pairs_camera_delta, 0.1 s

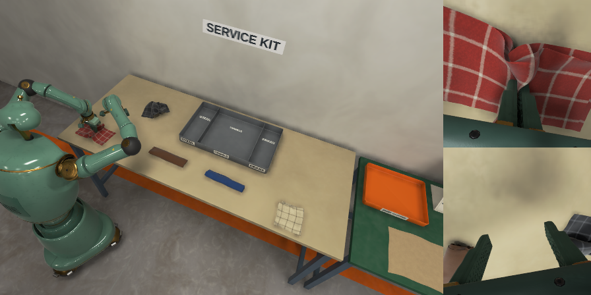R -568 -146 1516, 3 41 91, -41 -83 39, 70. L -812 -110 1628, -7 61 79, -92 -34 18, 3. Base. Camera 1287, 7 -62 -78

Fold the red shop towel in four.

R: position x=+0 y=+0 z=+0 | L: position x=+1 y=-7 z=-10 rotation rx=+0.0 ry=-0.1 rz=+0.1 grip=-3 | base forward=+0 left=+0 turn_left=+0.0
